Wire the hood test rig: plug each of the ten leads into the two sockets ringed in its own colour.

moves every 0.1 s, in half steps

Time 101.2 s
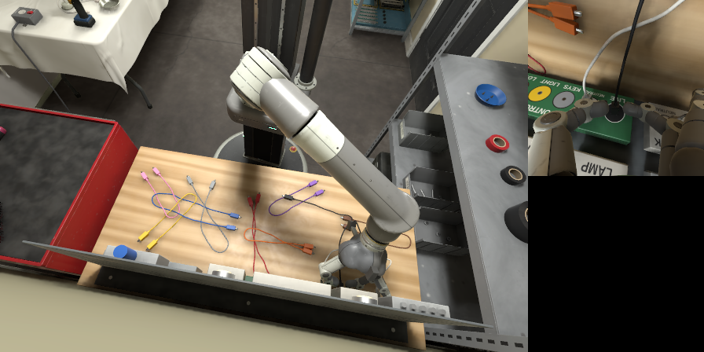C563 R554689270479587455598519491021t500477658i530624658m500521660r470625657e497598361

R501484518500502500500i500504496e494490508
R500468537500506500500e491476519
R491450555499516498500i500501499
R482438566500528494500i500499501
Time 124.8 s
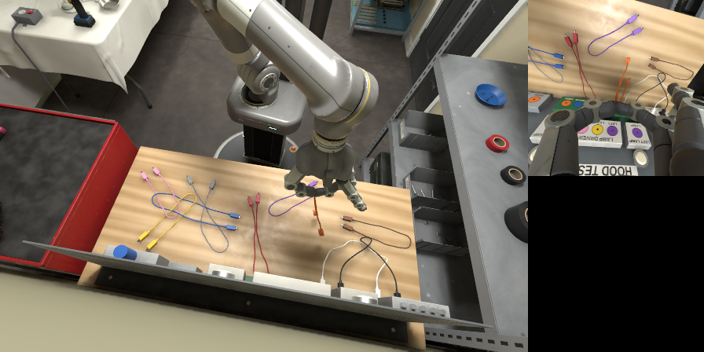C563 R530642316504598482600496498000t500489658i530594677m500507661r470607671e466572405

hold
hold
hold
hold
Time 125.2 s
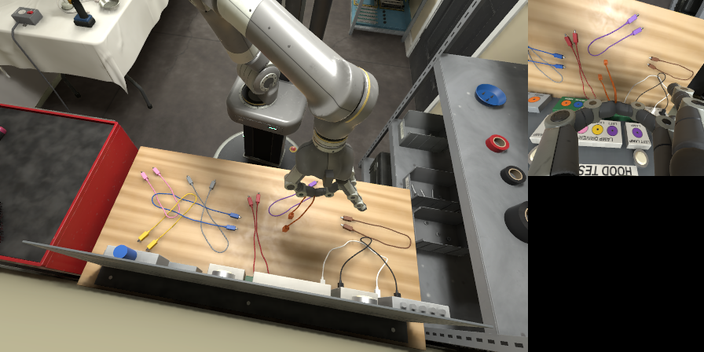C563 R530642316504598482600496498000t500489658i530594677m500507661r470607671e466572405

hold
hold
hold
hold
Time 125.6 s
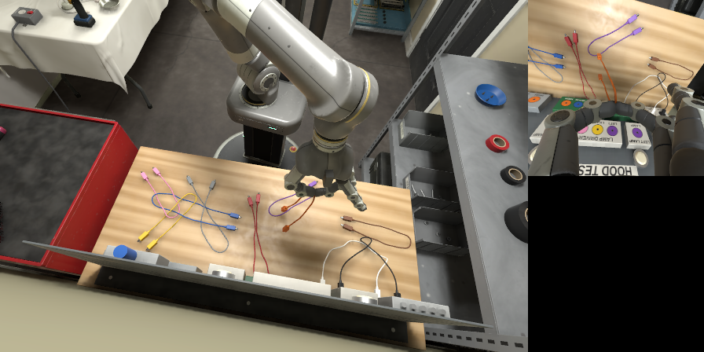C563 R530642316504598482600496498000t500489658i530594677m500507661r470607671e466572405

hold
hold
hold
hold
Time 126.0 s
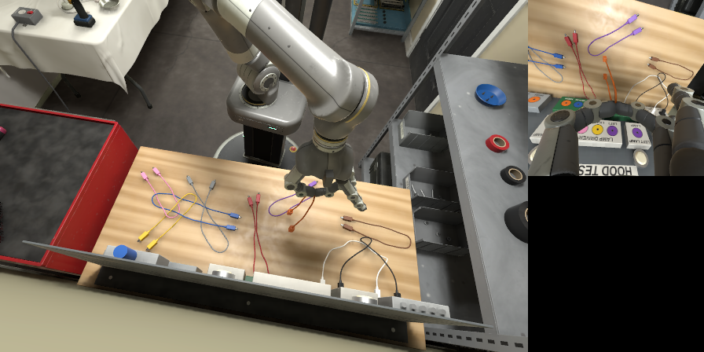C563 R530642316504598482600496498000t500489658i530594677m500507661r470607671e466572405

hold
hold
hold
hold
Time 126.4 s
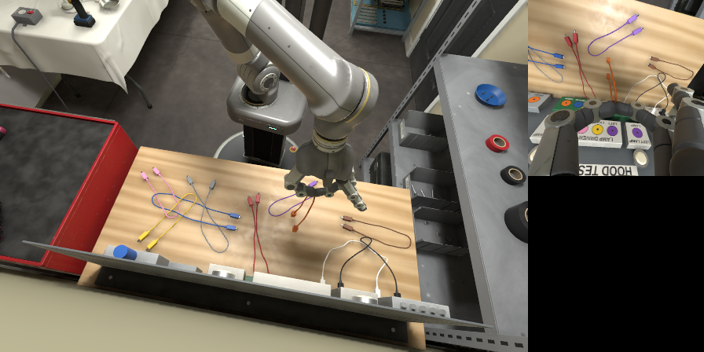C563 R530642316504598482600496498000t500489658i530594677m500507661r470607671e466572405

hold
hold
hold
hold
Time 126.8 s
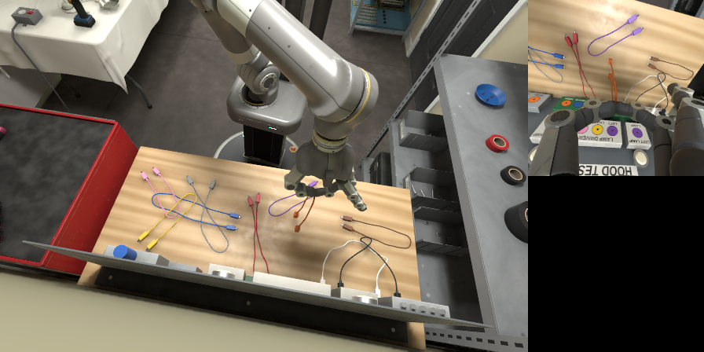C563 R530642316504598482600496498000t500489658i530594677m500507661r470607671e466572405

hold
hold
hold
hold
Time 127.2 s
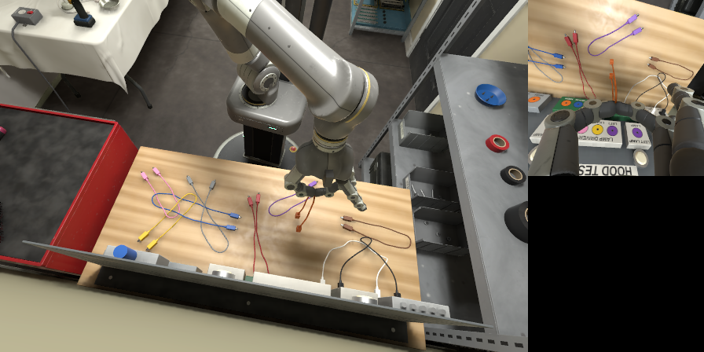C563 R530642316504598482600496498000t500489658i530594677m500507661r470607671e466572405

hold
hold
hold
hold
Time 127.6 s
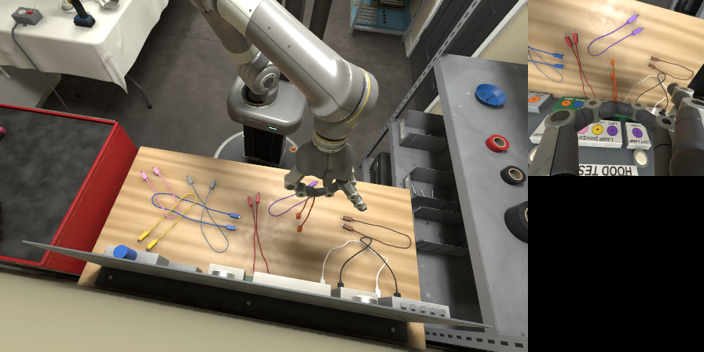C563 R530642316504598482600496498000t500489658i530594677m500507661r470607671e466572405

hold
hold
hold
hold
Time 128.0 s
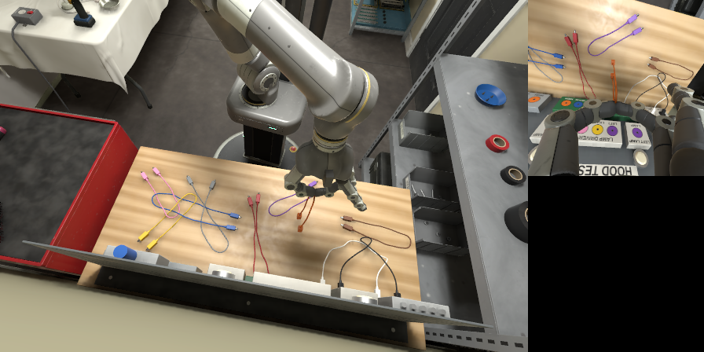C563 R530642316504598482600496498000t500489658i530594677m500507661r470607671e466572405

R512502513
R527508530
R542512544500502500500
R550516552500504500500
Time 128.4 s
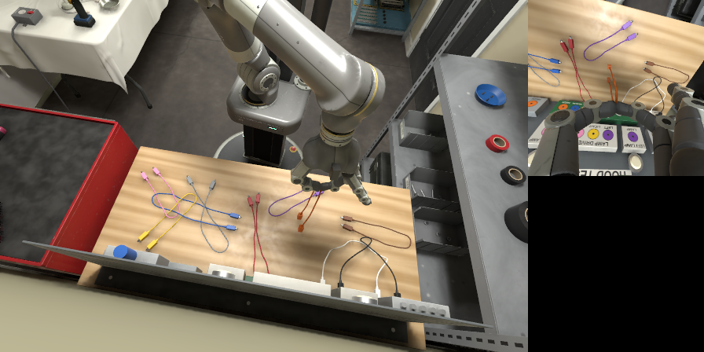C563 R536643322504598482600496497000t500489658i530594677m500507661r470607671e468570408

R555524555t500512493m500481487
R557530552500502500500t500514491m500477484
R558538542t500516489m500474481
R559544531502502499500t500518487m500472478e527498484
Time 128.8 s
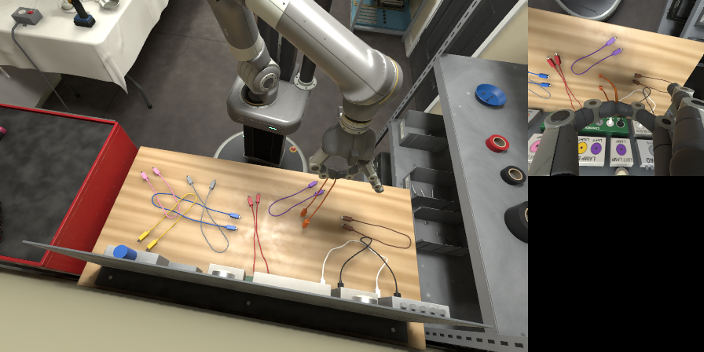C563 R548650333503598482600496495000t500490658i530594677m500507660r470607671e473568410

R561548522t500520486m500469475e532500474
R560550514499502498500t500522484m500466472e534504467
R560552507e528514452
R561554503499502498500e529520442
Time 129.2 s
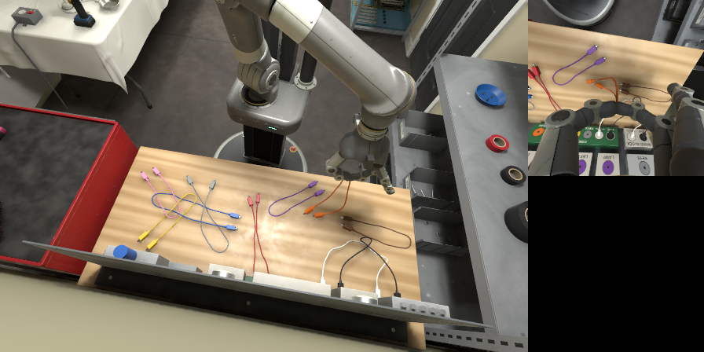C563 R562661336503598482600496493000t500490658i530594677m500507660r470607671e481569402

R562554499e533520442
R562552499e538522443
R562550497499500498500e540526443
R563550494499502498500e542530444
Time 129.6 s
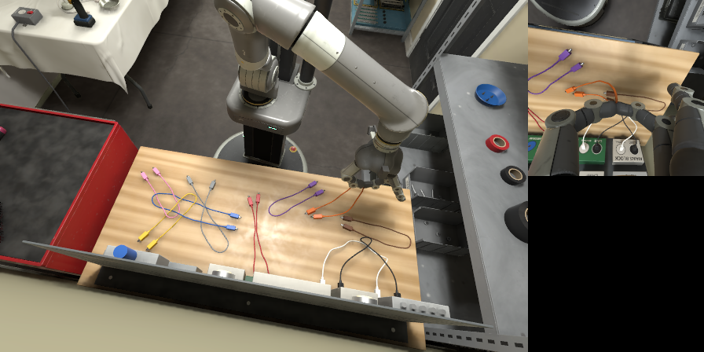C563 R576673336502598483600496492000t500490658i530594677m500507660r470607671e489575389

R563552494e545532445
R563550494e548534449
R562550492499502498500e551536452
R564550490e552540456
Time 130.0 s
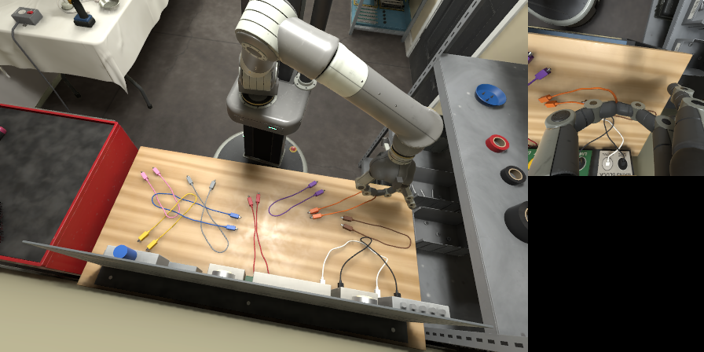C563 R590685335502599483599496490000t500490658i530594677m500507660r470607671e501582377

R564550490e553542460
R558550492e552540464
R544546494498502499500e540534474
R527536494
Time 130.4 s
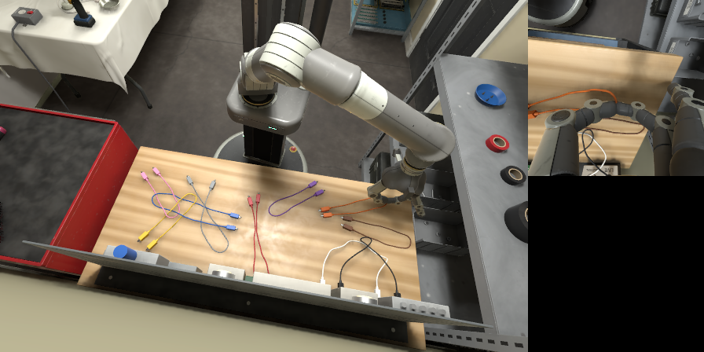C563 R602696333502598483599496489000t500490658i530594677m500507660r470607671e512591369

R512520497
Rt500520485m500468473
Rt500517488i500496501m500472478r500499501
Rt500514491i500493503m500476483r500497502
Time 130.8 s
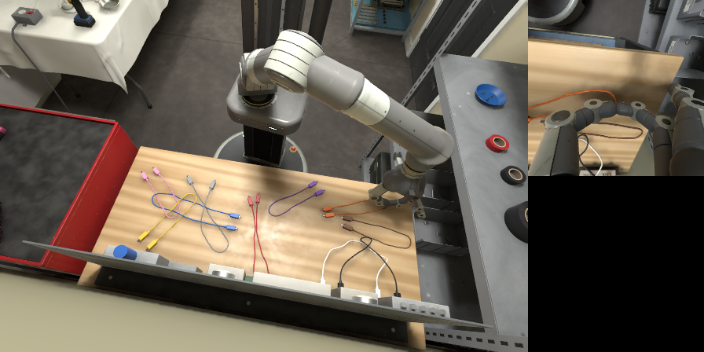C563 R604699333502598482599496489000t500490658i530594677m500507660r470607671e514593368

Rt500512492m500479486
Rt500504495i500504498m500489491r500503498
Rt500490499i500521489m500508497r500507495
Rt500479501i500530483m500522499r500514490
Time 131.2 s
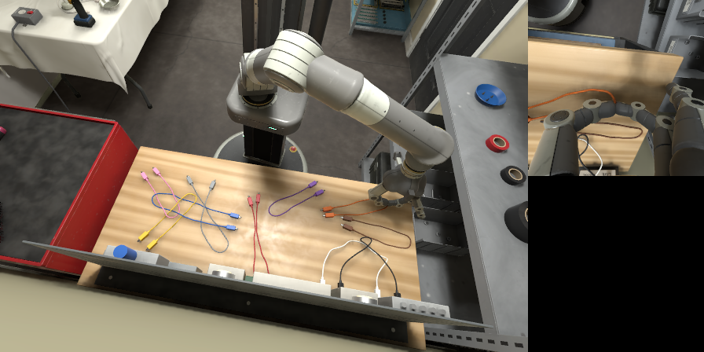C563 R604699333503598482599495489000t500488657i530595676m500507659r470606671e514593368

Rt500477503i500528482m500525501r500513490
Rt500481503i500517488m500520502r500511491
Rt500491501i500507494m500509501r500505496
Rt500497500m500502500r500505496
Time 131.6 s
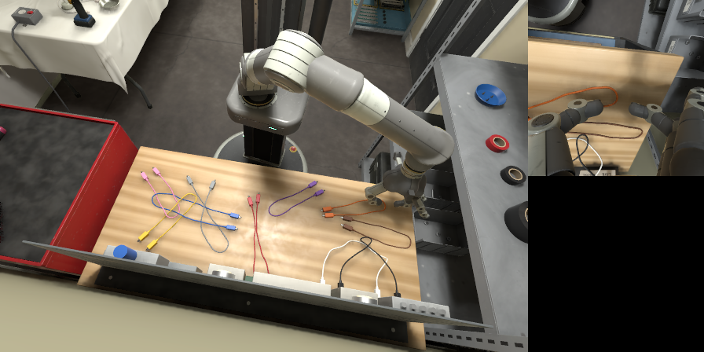C563 R604699333503598482599495489041t500467659i530621660m500531660r470615665e514593368

Ri500504496
Rt500501499i500502498r500505496
Rr500505496
Ri500503497r500505496
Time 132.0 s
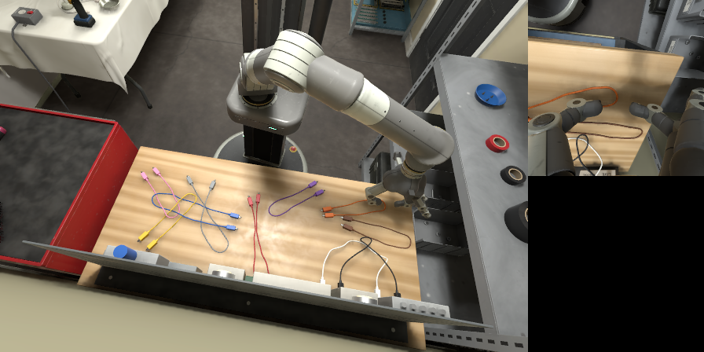C563 R604699333503598482599495489041t500467658i530622659m500531660r470619662e514593368

Rr500505495
hold
hold
hold
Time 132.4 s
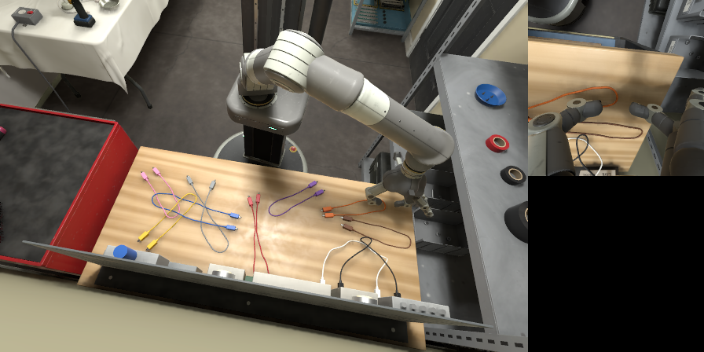C563 R604699333503598482599495489041t500467658i530622659m500531660r470624657e514593368

R483482499500504500500t500509500i500502498m500492500
R462466497500510500500t500512500m500488500
R430462495502518499500t500512500m500488500
R407470494502524499500t500500499m500497499
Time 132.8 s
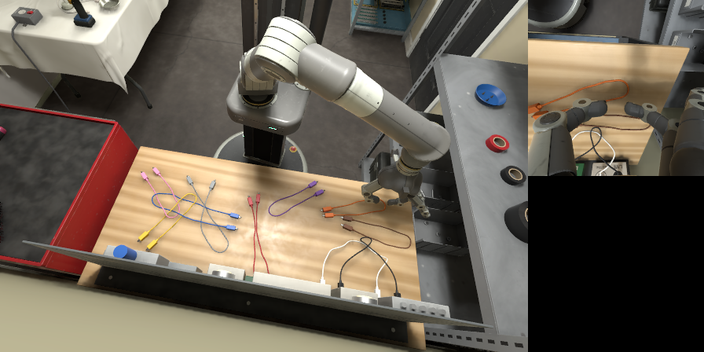C563 R595693332501598482598495482022t500476658i530621660m500521660r470624657e507587372

R396478493502526499500t500506496i500501499m500488493r500496504e434460538
R394482493502528501500t500499500i500503497m500497500r500501500e436464539
R394486493502528501500t500502501e444468543
R394490493501528502500t500502502e449470548
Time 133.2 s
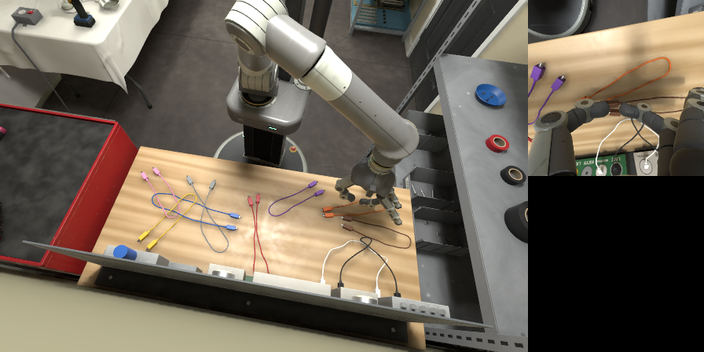C563 R572689331498599483592495462014t500478657i530620661m500516659r470624657e493579382

R394492493501528502500t500506498i500503497m500492497r500498502
R396492493502528501500t500513493i500499500m500480489r500494505
R393492491502528499500t500501500i500503497m500502501r500500499
R393494491500528500500i500503497m500508504r500502498
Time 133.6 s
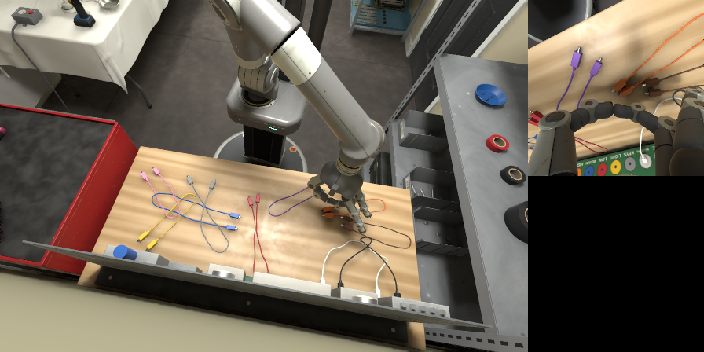C563 R548687329495599484582495443000t500485655i530617664m500505654r470621660e483572394

R391496492501530502500i500508493e474482547
R394496493502528501500e475486543
R393498491502528501500e481486541
R393500491501528502500e488488537
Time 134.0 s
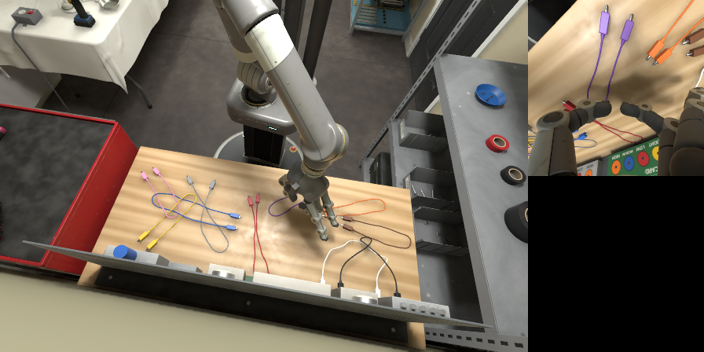C563 R524686327492599486567495426012t500481658i530621660m500517660r470625656e478569405

R394500493501528502500i500505496e489490534
R394500493501528502500e487494529
R393502491501528502500i500503497
R393504491500528500500
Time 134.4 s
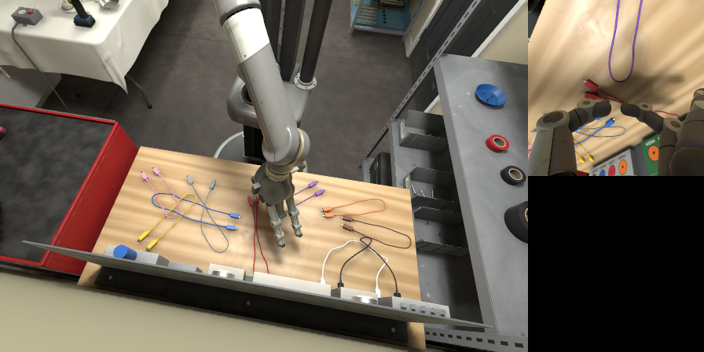C563 R501687326489599489550496413013t500481658i530625657m500517660r470625657e475567411

R395504491500528500500
R393504491499528502500
R393506491499528502500
R393508491501528502500e465510494
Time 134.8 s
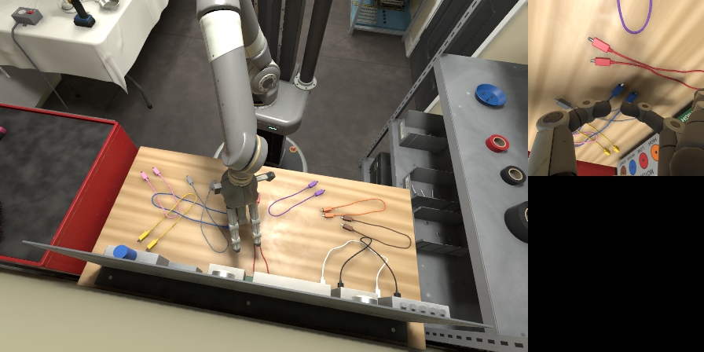C563 R477688324487599491530495405013t500480658i530625657m500517660r470625657e471568413

R393508491501528502500e460514491
R393510491501528502500e464516490
R395508491499528502500e466518489
R395510491499528502500e463518486
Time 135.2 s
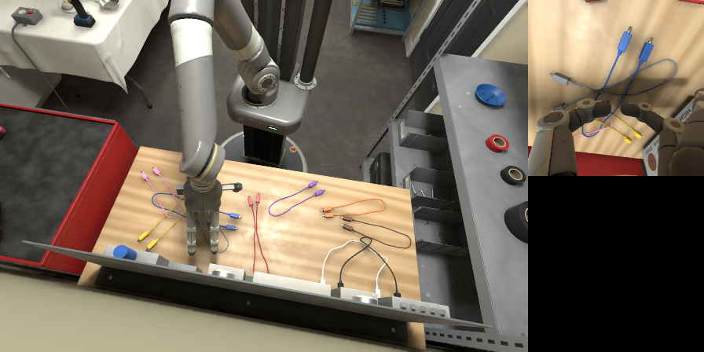C563 R453690322485599494508496400013t500480658i530625657m500517660r470625657e462572411

R395512491501528502500e460522483
R397514490501528502500e460524483
R417516493499522502500e466522485
R440514494499516502500
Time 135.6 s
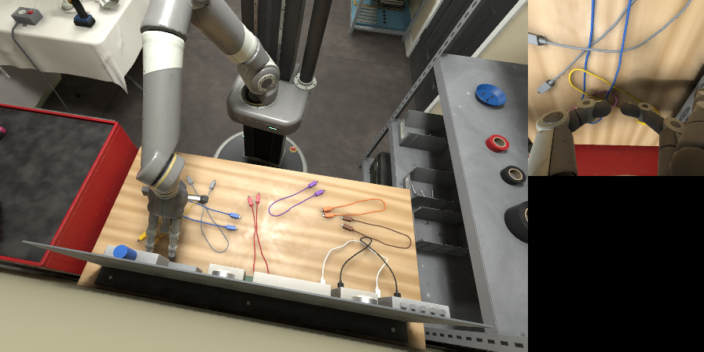C563 R431693320483599498488496401013t500480658i530625657m500517660r470625657e453577407

R470508498
hold
R500500500
hold
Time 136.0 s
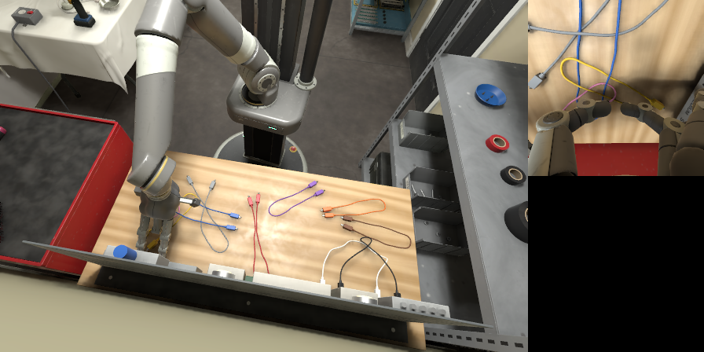C563 R427694320483598498485496401013t500480658i530625657m500517660r470625657e451578406

hold
hold
hold
hold
R504508499
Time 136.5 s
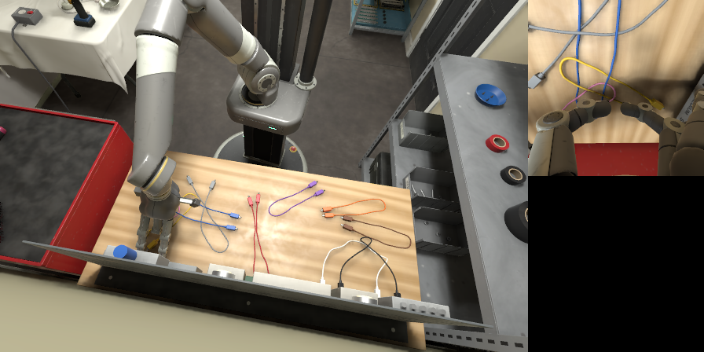C563 R427694319482598498485495401013t500480658i530625657m500517660r470625657e451578406

R506518498
R506528498
R506534498
R504530499
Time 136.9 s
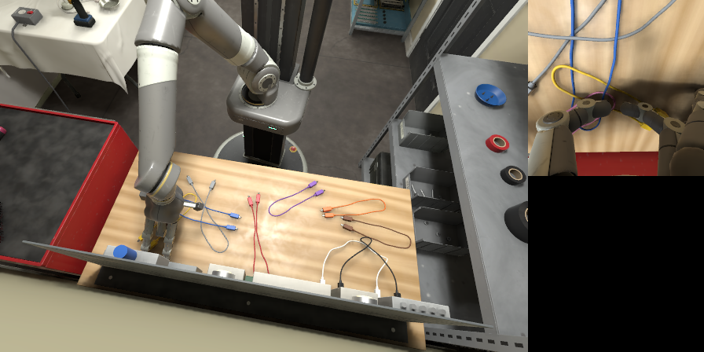C563 R429701319483598498485496401013t500480658i530625657m500517660r470625657e450580404

R502522499
R500510500
R500504500
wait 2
Rt500503501m500496500
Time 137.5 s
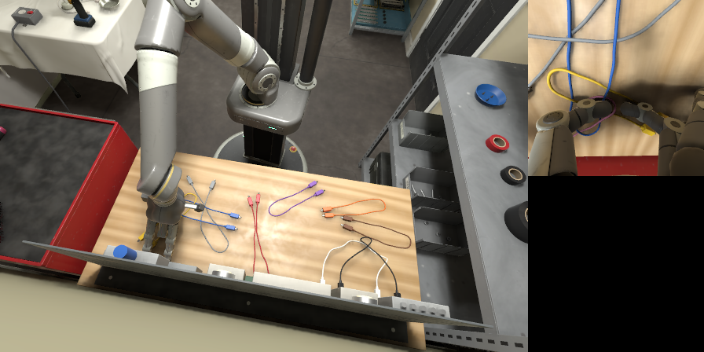C563 R429702319483598499485496401013t500481657i530625657m500517660r470625657e449581402

Rt500504501m500495500
Rm500495500
Rt500499501m500495500
Rm500495500
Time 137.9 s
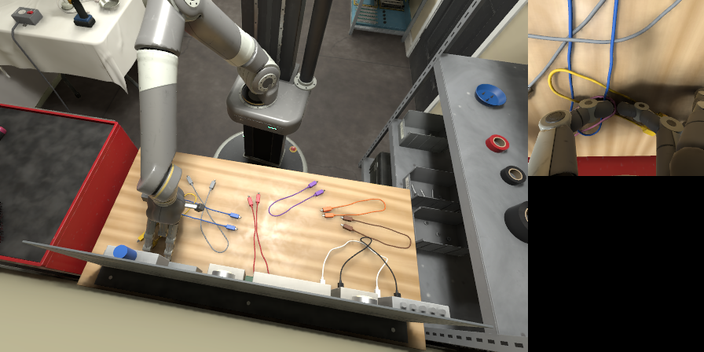C563 R429702319483598499485496401005t500483657i530625657m500511660r470625657e449581403

Rm500495500
Rm500495500
Rm500495500
Rm500495500
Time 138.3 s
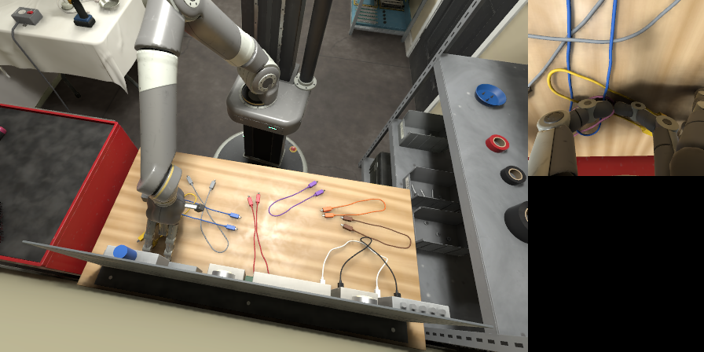C563 R429702319483598499485496401001t500482657i530625657m500506661r470625657e449581402

Rt500506498i500497502m500492495r500497503
Rt500514493i500493506m500481486r500493506
Rt500522488i500493506m500472476r500493506
Rt500523486i500492506m500470473r500493506
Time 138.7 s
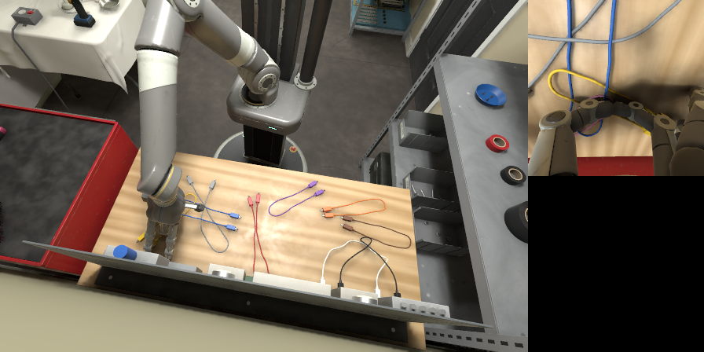C563 R429703319483598499485496401000t500485657i530619662m500503659r470619662e449581402

Ri500492506m500469473r500492506
Rt500522486i500492506r500492506
Ri500492505m500468472r500492506
Rt500522485i500492505r500492505
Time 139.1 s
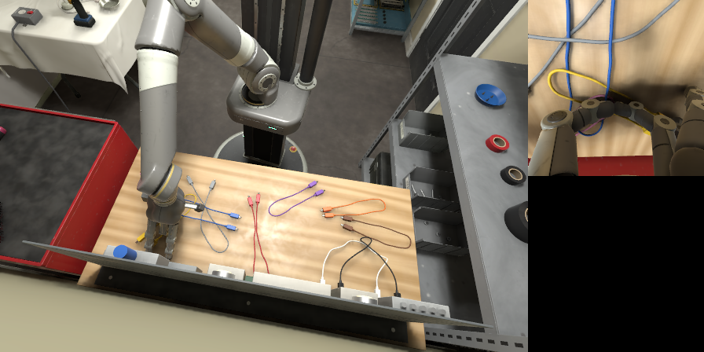C563 R429702319483598498485495401000t500487657i530614665m500504660r470612668e449580403

Ri500492505m500467472
Ri500492505r500496502
Ri500492505m500467471r500495503
Rr500494503
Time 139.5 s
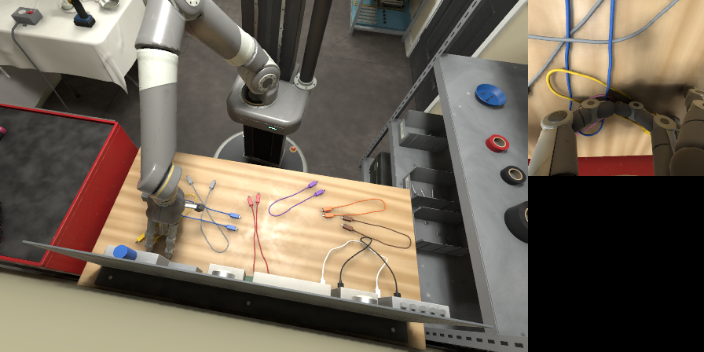C563 R429702319483598497485494401000t500487658i530612666m500504660r470605672e449580403

Ri500492505
Ri500492505r500496502
Rr500496502
Ri500492505r500496502
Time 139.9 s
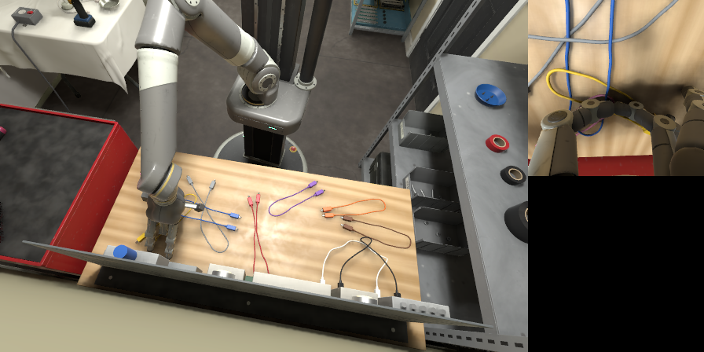C563 R429702319483598497485494401000t500487658i530612666m500504660r470599675e449580403

R499502502
R497486503i500492505r500497501
R493468506504498501500i500492505
R492446509502494501500i500492505r500498501
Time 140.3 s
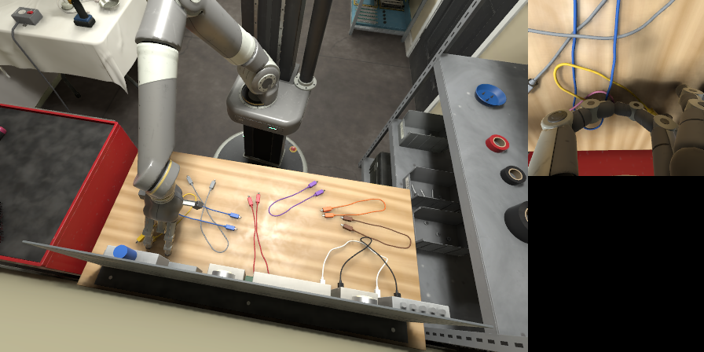C563 R428698319482598498486495401000t500487658i530604671m500504660r470596676e450579404

R490434509502494499500t500520487i500491504m500470476r500497501
R490440509502496499500t500517489i500491504m500474480r500494502e512484526
R492456507502496499500t500516490i500491504m500474481r500496501
R494476502t500519487i500495503m500471477r500499500
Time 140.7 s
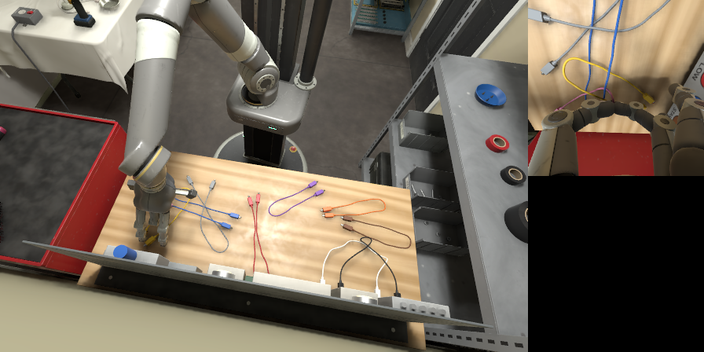C563 R426686321482598497490496401000t500487658i530594676m500504661r470591678e454575410

Rt500516490i500495502m500475481r500500501
Rt500513492i500496502m500480486r500498501
Rt500511493i500499501m500482488r500499500
Ri500501500r500501499
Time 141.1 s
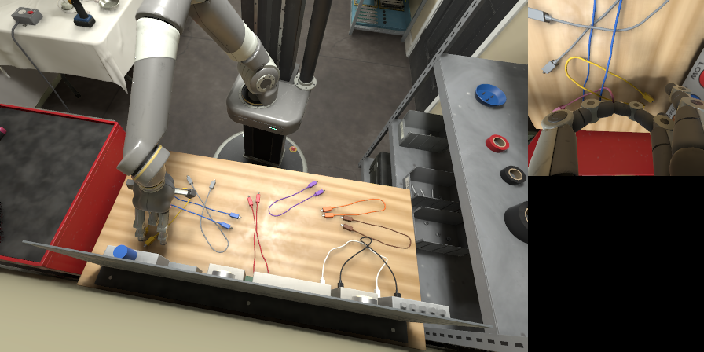C563 R426686321483598498490496401000t500486658i530591678m500504661r470590678e454575410

Rt500512493i500503499r500503499
Rr500504499
hold
hold
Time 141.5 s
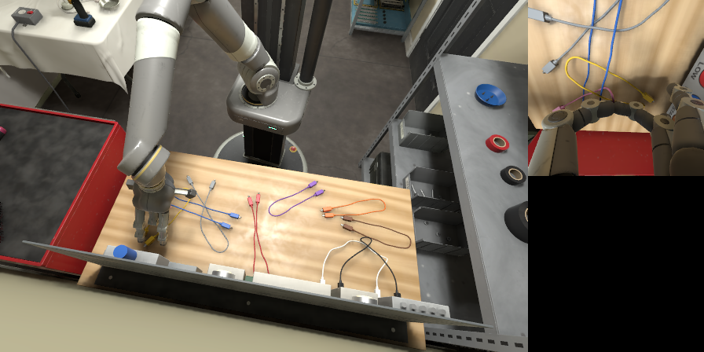C563 R426686321483598498490496401000t500486659i530593677m500504661r470594677e454575410

Ri500501499
R500498500
R499484502500498500500
R497464505500496500500
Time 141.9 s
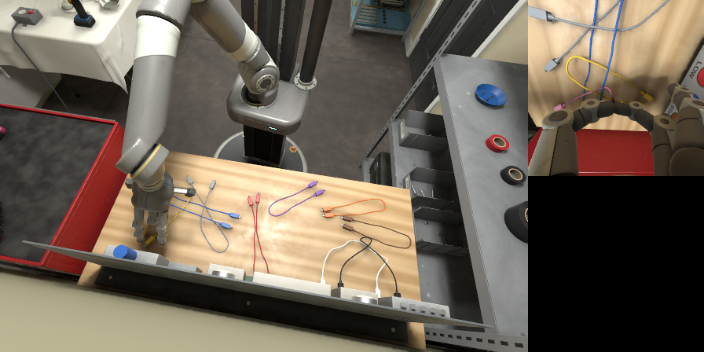C563 R426683321483598498491496400000t500486659i530594676m500504661r470594677e455574411

R494440508500494500500
R490424509500492500500
R489418512500490500500t500514491m500479484
R491418511500490500500t500516489m500475481
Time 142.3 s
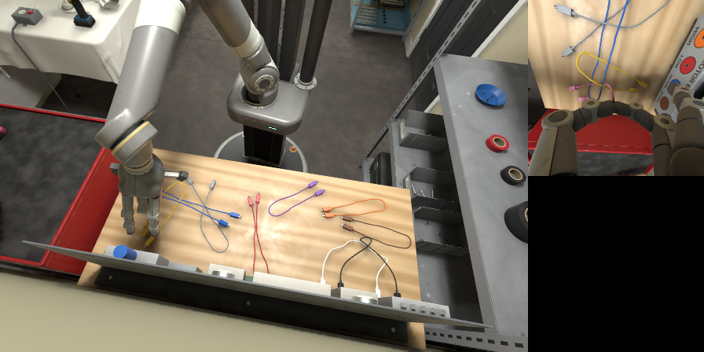C563 R424666323483598496498495400000t500486659i530594676m500504661r470594677e461570416

R494428508500492500500t500518488m500472478
R493446506500494500500t500520486m500470475e510494514
R495470504502496499500t500522484m500467471
hold
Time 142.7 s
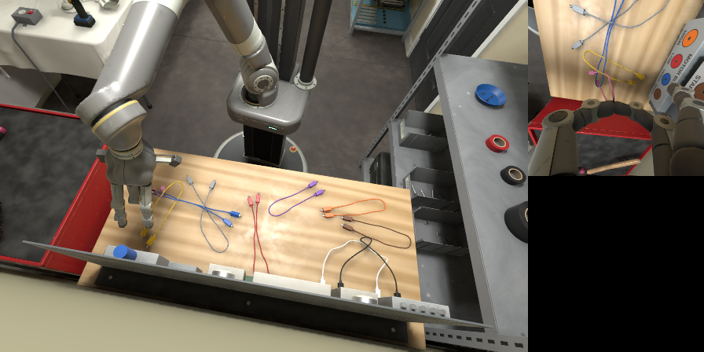C563 R422656325483598495502496400000t500487658i530594676m500504661r470594677e464568420

Rt500519487i500497501m500471476r500497501
Rt500516489i500493503m500475481r500494502
Rt500513491m500479485
Rt500512493i500498501m500482487r500498501
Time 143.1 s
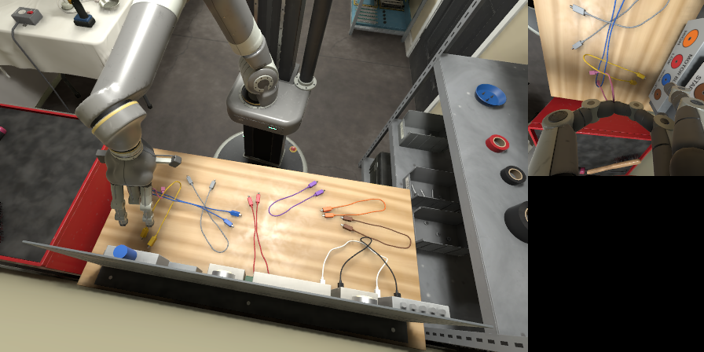C563 R423657325483598496502496400000t500487659i530588679m500504661r470589678e464568420

Ri500502499r500502499
Ri500504498r500504499
Ri500504498
Ri500503499r500503499
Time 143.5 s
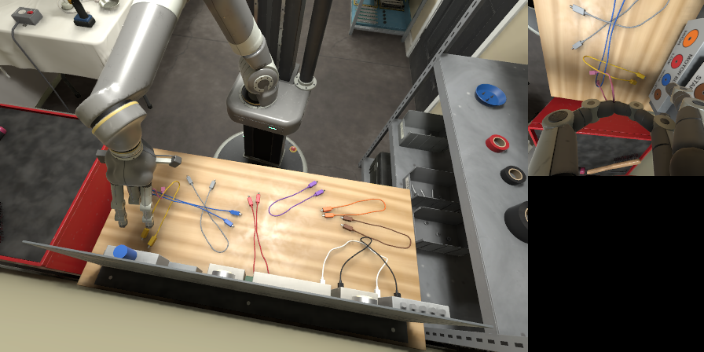C563 R423657325483598496502496400000t500487659i530592677m500504661r470593677e464568420

hold
Ri500502500
hold
hold
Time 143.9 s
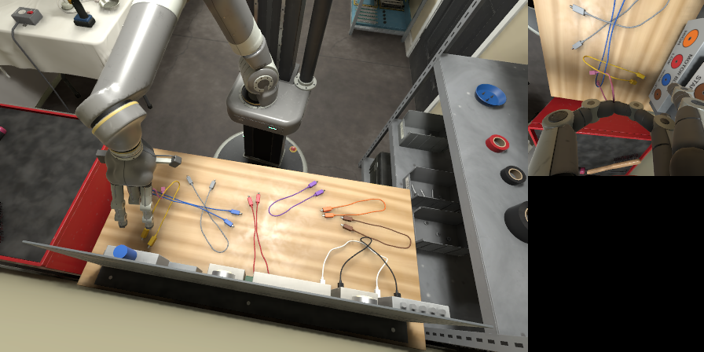C563 R423657325483598496502496400000t500487659i530595676m500504661r470594677e464568420

hold
hold
hold
hold
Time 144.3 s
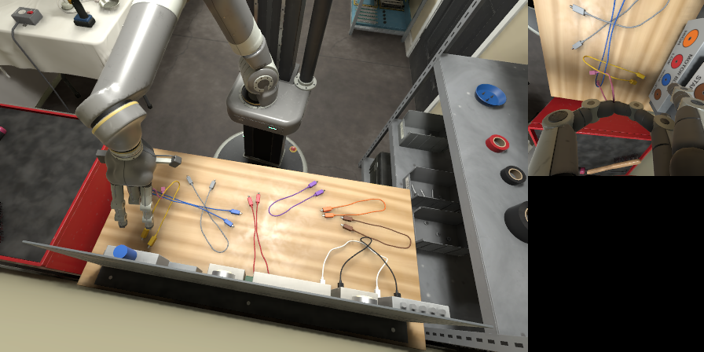C563 R423657325483598496502496400000t500487659i530595677m500504661r470594677e464568420

R504494499500510500500
R508486500500522500500
R512480499500532500500t500513492m500480486
R514474498500540500500t500515490m500477482
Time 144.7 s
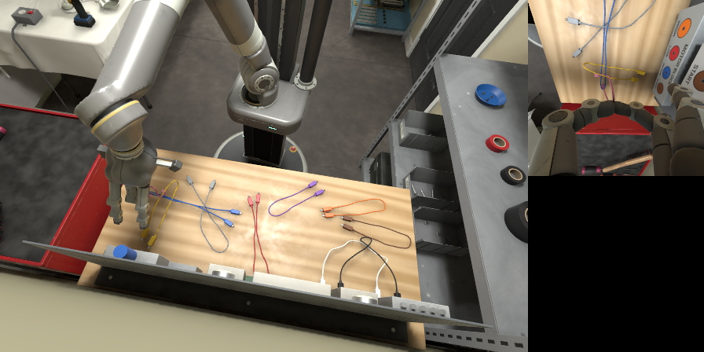C563 R425653324482598499483496402000t500487659i530594677m500504661r470594677e465568419

R516474497500544500500t500517488m500474479
R516476497500542500500t500519487m500471476
R513480501500534500500t500521485m500468473
R510484499500526500500t500523483m500466469
